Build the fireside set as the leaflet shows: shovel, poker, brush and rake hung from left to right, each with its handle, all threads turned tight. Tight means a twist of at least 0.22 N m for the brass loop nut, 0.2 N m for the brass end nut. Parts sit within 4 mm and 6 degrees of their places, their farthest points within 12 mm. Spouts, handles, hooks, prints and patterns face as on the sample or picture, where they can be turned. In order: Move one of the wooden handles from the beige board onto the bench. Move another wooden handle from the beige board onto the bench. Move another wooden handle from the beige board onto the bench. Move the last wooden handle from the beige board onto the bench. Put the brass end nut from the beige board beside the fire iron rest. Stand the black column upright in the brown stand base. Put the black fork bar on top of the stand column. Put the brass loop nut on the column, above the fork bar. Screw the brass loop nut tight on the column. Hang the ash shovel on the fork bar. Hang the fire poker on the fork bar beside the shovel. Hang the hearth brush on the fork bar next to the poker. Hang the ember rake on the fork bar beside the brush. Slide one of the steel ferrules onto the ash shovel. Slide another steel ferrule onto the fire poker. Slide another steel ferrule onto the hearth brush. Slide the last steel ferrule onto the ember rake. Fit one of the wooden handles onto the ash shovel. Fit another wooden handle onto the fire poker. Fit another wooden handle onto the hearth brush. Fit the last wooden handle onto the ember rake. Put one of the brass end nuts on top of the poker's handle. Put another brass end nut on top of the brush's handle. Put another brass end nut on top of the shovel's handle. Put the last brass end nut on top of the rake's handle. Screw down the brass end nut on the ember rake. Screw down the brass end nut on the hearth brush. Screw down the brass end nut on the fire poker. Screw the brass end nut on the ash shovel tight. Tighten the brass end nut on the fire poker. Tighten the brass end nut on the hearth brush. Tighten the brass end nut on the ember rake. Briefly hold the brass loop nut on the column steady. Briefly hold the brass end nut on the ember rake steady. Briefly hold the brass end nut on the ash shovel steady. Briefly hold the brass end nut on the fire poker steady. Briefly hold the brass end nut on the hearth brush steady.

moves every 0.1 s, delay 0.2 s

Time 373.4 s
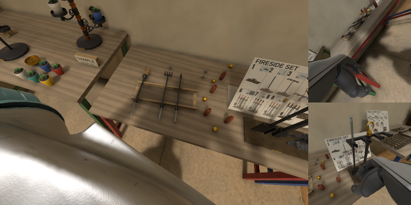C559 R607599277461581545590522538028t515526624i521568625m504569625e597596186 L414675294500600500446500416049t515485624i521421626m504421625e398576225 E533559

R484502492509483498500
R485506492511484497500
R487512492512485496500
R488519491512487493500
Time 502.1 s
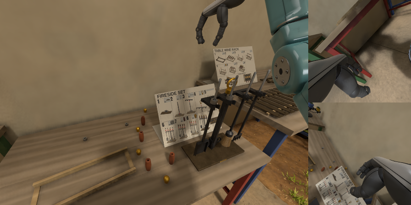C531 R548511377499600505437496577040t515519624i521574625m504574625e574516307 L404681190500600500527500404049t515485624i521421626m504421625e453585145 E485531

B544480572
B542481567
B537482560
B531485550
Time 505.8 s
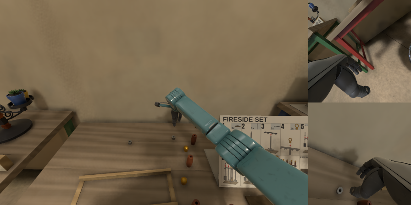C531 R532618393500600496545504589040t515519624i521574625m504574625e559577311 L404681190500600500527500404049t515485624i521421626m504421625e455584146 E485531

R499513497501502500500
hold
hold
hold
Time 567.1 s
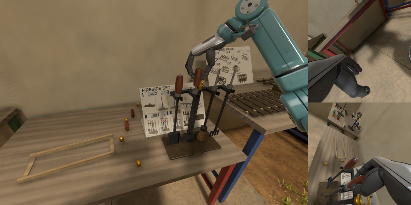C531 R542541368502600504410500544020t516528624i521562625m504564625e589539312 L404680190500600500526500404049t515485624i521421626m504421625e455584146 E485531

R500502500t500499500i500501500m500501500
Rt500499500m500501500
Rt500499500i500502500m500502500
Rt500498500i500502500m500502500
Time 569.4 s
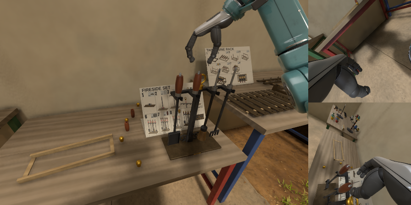C531 R542524368502600504410500543043t515518624i521576625m504576625e582527312 L404680190500600500527500404049t515485624i521421626m504421625e455584146 E485531

hold
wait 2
B504505500
B511514500
B520525500
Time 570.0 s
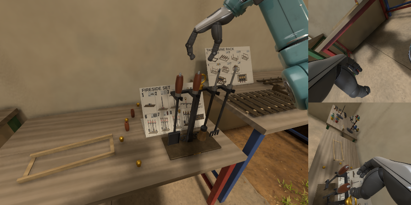C531 R542523367502600504410500543043t515518624i521576625m504576625e581524311 L404680190500600500527500404049t515485624i521421626m504421625e455584146 E485531

B527534500
B532541500
B536546500
B538549499
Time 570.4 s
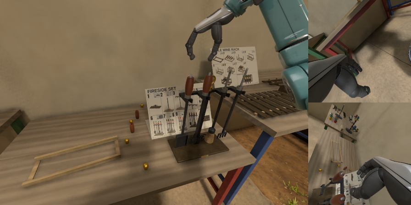C531 R542523368502600504410500543043t515518624i521576625m504576625e581525312 L404680190500600500527500404049t515485624i521421626m504421625e455584146 E485531

B538549499
B536547500
B533542500
B528536500
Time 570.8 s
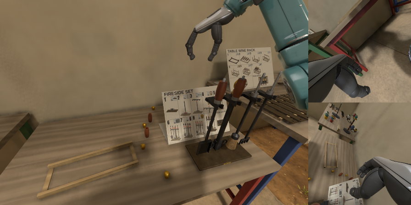C531 R542523367502600504410500543043t515518624i521576625m504576625e581525311 L404680190500600500527500404049t515485624i521421626m504421625e455584146 E485531

B522528500
B514518500
B506508500
R502500499
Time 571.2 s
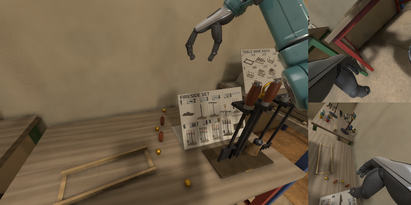C531 R542523367502600504410500543043t515518624i521576625m504576625e582524311 L404680189501600500526500404049t515485624i521421626m504421625e455584146 E485531

hold
hold
hold
hold
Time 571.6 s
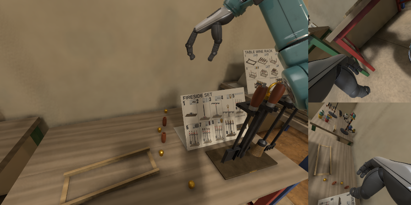C531 R542523367502600504410500543043t515518624i521576625m504576625e581525312 L404680190500600500526500404049t515485624i521421626m504421625e455584146 E485531

R498510497500503500500
R496522495500507500500
R494535492499511500500
R492542488499513501500
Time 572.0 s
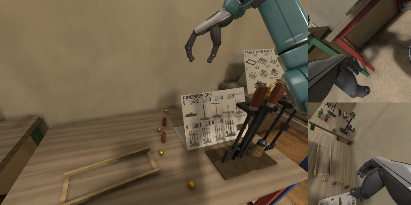C531 R541526367502600504411500546043t515518624i521576625m504576625e582526312 L404680190500600500527500404049t515485624i521421626m504421625e455584146 E485531

R491548486500514501500
R490550486500515501500
R489550488499515501500
R489550490499515501500e516525490
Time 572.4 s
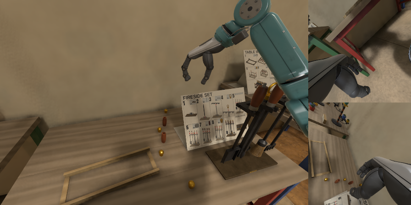C531 R538544362502600504422499563043t515518624i521576625m504576625e592542310 L404680190500600500527500404049t515485624i521421626m504421625e455584146 E485531

R488551494499516501500e512522491
R487551499499516501500
R486551505499515501500
R486549511500515501500
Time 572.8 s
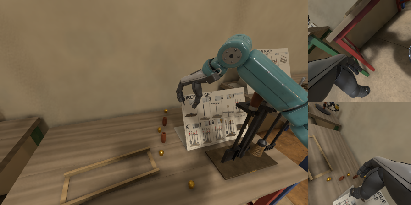C531 R533566358502600502439499579043t515518624i521576625m504576625e599554306 L404681190500600500527500404049t515485624i521421626m504421625e455584146 E485531

R485547516500514500500
R485546521500514500500
R485545524500514500500
R485543526500513501500
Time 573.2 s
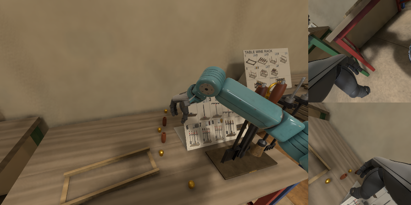C531 R526586364501600501457500590043t515518624i521576625m504576625e596563306 L404681190500600500527500404049t515485624i521421626m504421625e455584146 E485531

R484543527500513501500
R484543527500513500500
R485541525500513500500
R487537523501512500500e471509504
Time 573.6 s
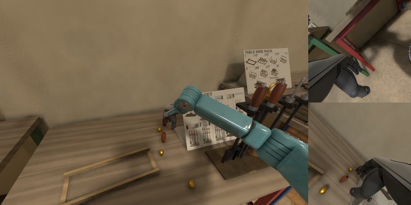C531 R520605375500600500476500597043t515518624i521576625m504576625e586571309 L404681190500600500526500404049t515485624i521421626m504421625e455584146 E485531

R490529519501509500500
R493519513501506500500
R496509507
hold
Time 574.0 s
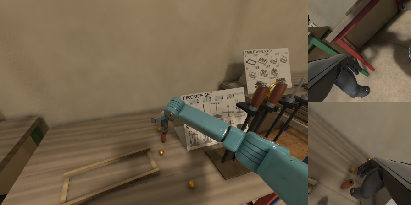C531 R515619383501600500491500600043t515518624i521576625m504576625e573576310 L404680190500600500526500404049t515485624i521421626m504421625e455584146 E485531

hold
hold
R501510500500500501500
R500521500
R500526501
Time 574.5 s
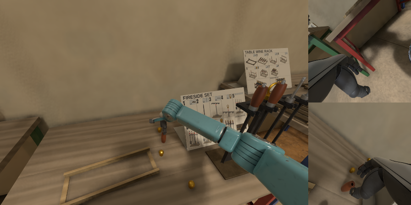C531 R514621384501600500492500600043t515518624i521576625m504576625e571576311 L404680190500600500526500404049t515485624i521421626m504421625e455584146 E485531

R499524501
R499522500
R500518500
R500510500500501500500
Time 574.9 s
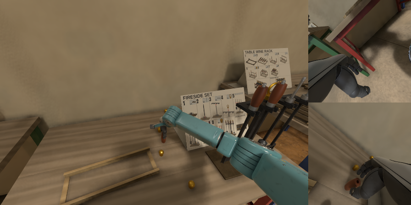C531 R514630385500600500492500600043t515518624i521576625m504576625e569580309 L404680190500600500527500404049t515485624i521421626m504421625e455584146 E485531

hold
R500500500
Rt500503500i500497500m500497500
Rt500505500i500495500m500495500
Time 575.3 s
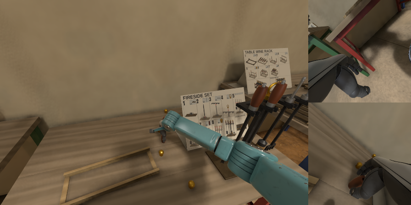C531 R514635385500600500493500600043t515518624i521576625m504576625e568582308 L404680190500600500527500404049t515485624i521421626m504421625e455584146 E485531

R500500500t500505500i500495500m500495500
Rt500505500i500495500m500495500
Rt500504500i500495500m500495500
Rt500504500i500495500m500495500
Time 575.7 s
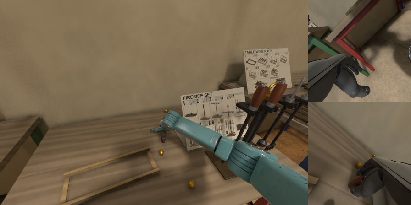C531 R514635385500600500493500600034t515522624i521571625m504571625e568582308 L404680190500600500527500404049t515485624i521421626m504421625e455584146 E485531

Rt500504500i500495500m500495500
Rt500504500i500495500m500495500
Rt500499500i500495500m500499500
Rt500501500i500499500m500499500
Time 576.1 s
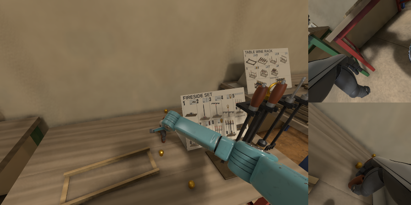C531 R514635385500600500493500600024t515526625i521565625m504566625e568582308 L404680190500600500527500404049t515485624i521421626m504421625e455584146 E485531

Rt501509498i500496499m500498499
Rt501516496i500493497m500496498
Rm500495498
Ri500492497m500494498
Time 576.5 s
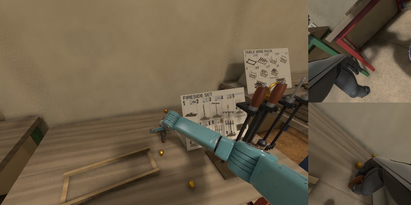C531 R514635385500600500493500600022t515527624i521563626m504565626e568582308 L404680190500600500527500404049t515485624i521421626m504421625e455584146 E485531

hold
Ri499492498
hold
R500498500
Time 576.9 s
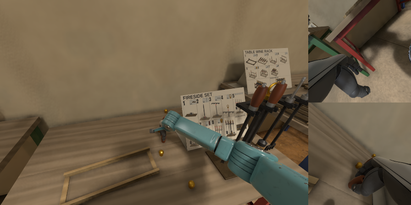C531 R514635385500600500493500600021t515528624i522563625m504565625e568582308 L404680190500600500527500404049t515485624i521421626m504421625e455584146 E485531

R500490500
R500481500
R500475500
R500472500
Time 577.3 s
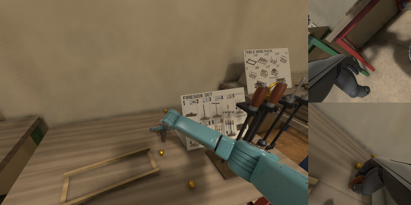C531 R514632385500600500493500600021t515528624i521563625m504565625e568581308 L404680190500600500527500404049t515485624i521421626m504421625e455584146 E485531

R500468500e505485506
R501465499e506483507
R504458497
R507453493
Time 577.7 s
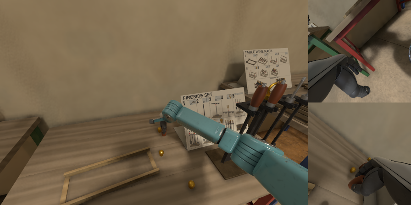C531 R514620385500600501493499600021t515528624i521563625m504565625e570577310 L404681190500600500527500404049t515485624i521421626m504421625e455584146 E485531

R511450490500501500500
R514451488t501514496m501494498
R514451487500501500500t501516496i500491497
R514452487t501518495i500489497m501493498
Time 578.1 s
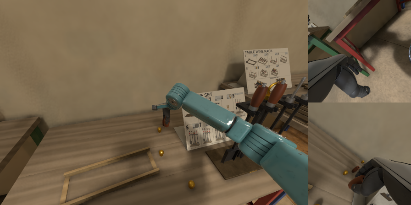C531 R518600381500600501494499600021t515528624i521563625m504564625e575570312 L404680190500600500527500404049t515485624i521421626m504421625e455584146 E485531

R514452487500501500500e511477503
R515451488500502500500m500492497
R515451489t501516496i499491497m500493497
R516452491499501499500t501517495i499490496m500492497
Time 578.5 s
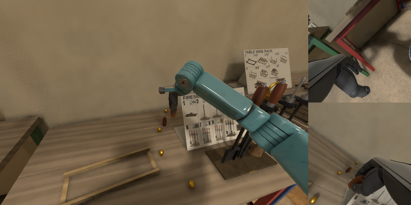C531 R524579376499600501495499600020t515528624i522562625m504565626e581562313 L404680190500600500527500404049t515485624i521421626m504421625e455584146 E485531

R518452495500501499500t501516496i499491497m501493498
R521452500500502500500t501513496i499493498m501494498
R523453504500502500500
R524454508
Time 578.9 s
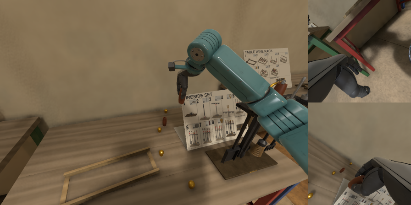C531 R531559373500600502497498600020t515528624i521562625m504564626e583552314 L404680190500600500527500404049t515485624i521421626m504421625e455584146 E485531

R525456511
R525456512501501500500
R525456512501502500500e497465496
R525456512e493465495
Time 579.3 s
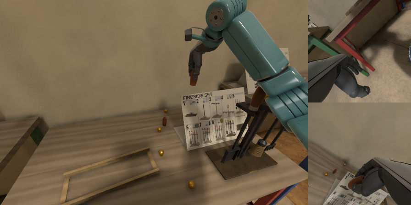C531 R542539376500600501499499600021t516528624i521563625m505564626e583540314 L404680190500600500527500404049t515485624i521421626m504421625e455584146 E485531

R525458512501501499500e490465494
R522463511501501499500t500514496
R518471509t501516496i499491497m500493497
R512480506t501518495i499489497
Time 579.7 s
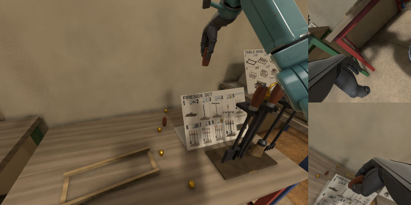C531 R552521381500600502500498600021t515528624i521563625m505564626e580525312 L404680190500600500526500404049t515485624i521421626m504421625e455584146 E485531

R506490503t501516496i500491497
Rt500513497i500493498m500494498
hold
hold
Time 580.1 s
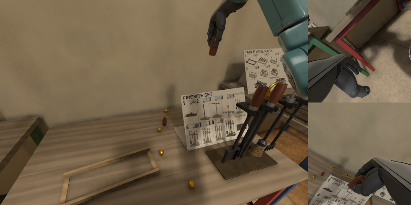C531 R556514383501600502501498600020t515528624i521562625m504564625e575516310 L404680190500600500527500404049t515485624i521421626m504421625e455584146 E485531

B497498495
B491492482
B483485464
B476480449
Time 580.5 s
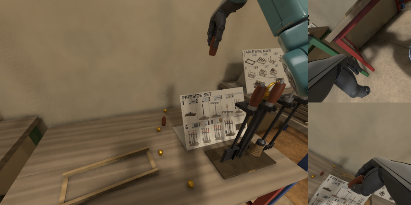C531 R556514383501600502501498600021t515528624i521562625m504564625e575516310 L404680189501600500526500404049t515485624i521421626m504421625e456584145 E485531

B472477441
B472477442
B477481451
B484487466
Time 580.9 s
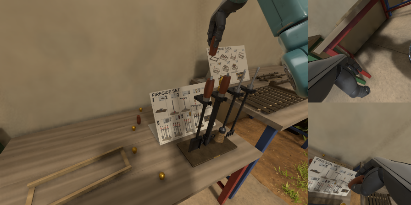C531 R557514383501600503501497600021t515528624i521562625m504564625e571516312 L404680190500600500526500404049t515485624i521421626m504421625e454584145 E485531

B493494485
hold
hold
hold
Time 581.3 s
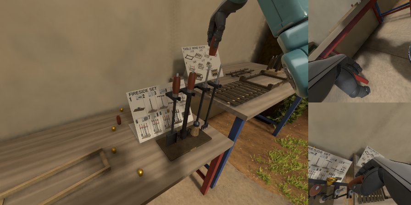C531 R556514383500600503501497600021t515528624i521562625m504564625e575516310 L403680190500600500527500404049t515485624i521421626m504421625e455584146 E485531

hold
hold
hold
R503505499500501500500
R505511498
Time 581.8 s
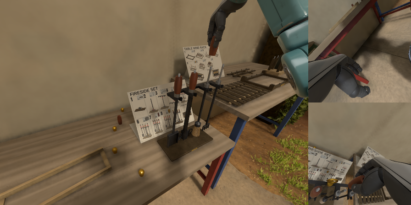C531 R556514383501600503501497600021t515528624i521562625m504564625e575516310 L404680189500600500527500404049t515485624i521421626m504421625e455584146 E485531

R504516499
R502515500
R500510500
hold
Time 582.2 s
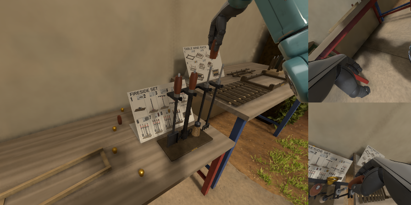C531 R558518383501600503502497600021t515528624i521562625m504564625e579521311 L404680189500600500527500404049t515485624i521421626m504421625e455584146 E485531

hold
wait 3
R499500500
hold
hold
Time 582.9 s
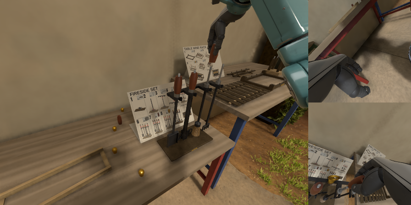C531 R558520383501600503502497600021t515528624i521562625m504564625e580523311 L404680190500600500527500404049t515485624i521421626m504421625e455584146 E485531

hold
R500505500502500500500
R500511500504500499500
R500512500
R500509499501500500500
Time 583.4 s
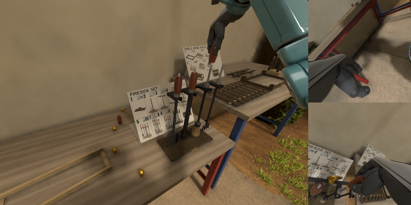C531 R557521383501600504502496600021t515528624i521562625m504564625e581524311 L404680190500600500527500404049t515485624i521421626m504421625e455584146 E485531

R499507499
R500507500
hold
R500501500
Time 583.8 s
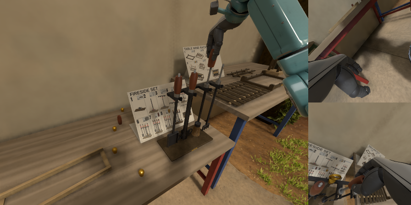C531 R557525383501600506502494600021t515528624i521562625m504564625e585529312 L404680190500600500527500404049t515485624i521421626m504421625e455584146 E485531

R500500500
hold
hold
hold
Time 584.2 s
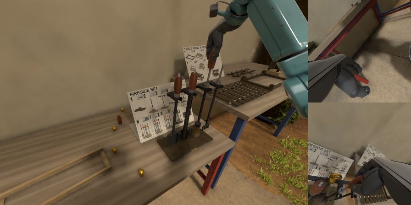C531 R558526383501600506502494600021t515528624i521562625m504564625e585530312 L404680190500600500527500404049t515485624i521421626m504421625e455584146 E485531

R500508500
R500517500
R500524501
R500527501
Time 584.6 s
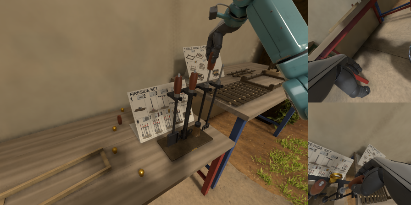C531 R557529383502600506502494600021t515528624i521562625m504564625e585531312 L404680190500600500527500404049t515485624i521421626m504421625e455584146 E485531

R500526500
R501522500
R500516500
R500512501t501510497i499495498m501496498
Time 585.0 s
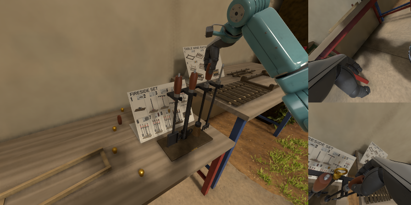C531 R558539383502600506502494600020t515528624i521562625m504564625e590538311 L404680189500600500527500404049t515485624i521421626m504421625e455584146 E485531

R500507500t500503499i500498499m500498499
Rt500499500i500501500m500501500
Rt500499500i500501500m500501500
Rt500499500i500502500m500502500
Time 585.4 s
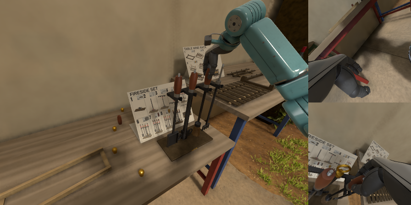C531 R558544383501600506502494600022t515527624i521563625m504565625e591542311 L404680189500600500526500404049t515485624i521421626m504421625e455584146 E485531

Rt500498500i500502500m500502500
Rt500495500i500507500m500506500
Rt500493500i500509500m500508500
Rt500495500
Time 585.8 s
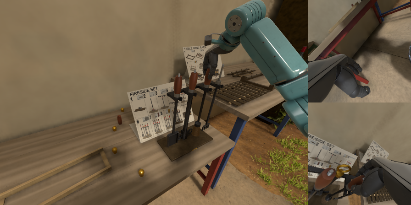C531 R558544383501600506502494600027t515525624i521565625m504567626e592542311 L404680190500600500527500404049t515485624i521421626m504421625e455584146 E485531

Ri500504500
hold
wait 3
R500489500
R500476500
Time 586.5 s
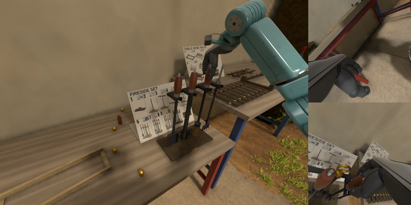C531 R558544383501600506502494600040t515519624i521574625m504575626e592542311 L404680190500600500527500404049t515485624i521421626m504421625e455584146 E485531

R499461499e488471501
R498455500501501500500t500498500i500502500m500502500
R489463503500506500500
R478479507499512500500i500502500
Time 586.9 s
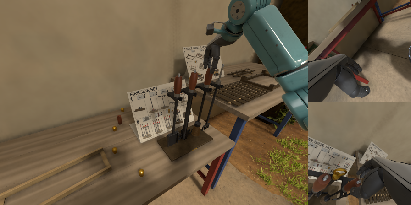C531 R558535383501600506502494600040t515519624i521574625m504575626e588536311 L404680189500600500527500404049t515485624i521421626m504421625e455584146 E485531

R470494511499516500500
R469502511499517501500
R474505509499514501500
R482504506499510500500
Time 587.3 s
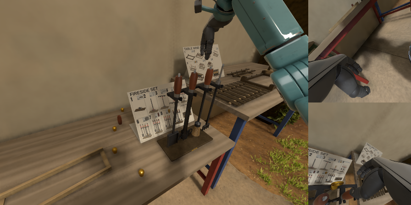C531 R550524386502600505517495598044t515517624i521576625m504577626e575524313 L404680190500600500527500404049t515485624i521421626m504421625e455584146 E485531

R491503503500505500500
hold
R500500501
hold
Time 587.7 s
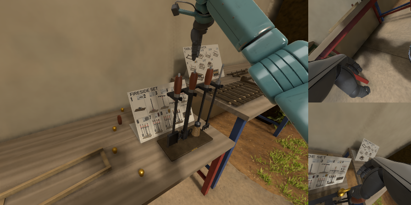C531 R542526388501600503532497595044t515517624i521576625m504577626e564521313 L404680190500600500527500404049t515485624i521421626m504421625e455584146 E485531

hold
B501501501
B507503506
B519508515
